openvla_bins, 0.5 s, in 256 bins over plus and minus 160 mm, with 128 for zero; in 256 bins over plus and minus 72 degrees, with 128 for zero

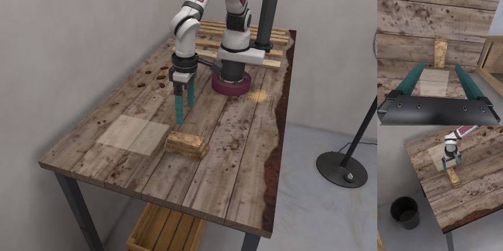R -9 -42 786, 0 78 63, -33 59 -73, 80. Camera 624, 0 -78 -63

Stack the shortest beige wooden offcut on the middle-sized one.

done
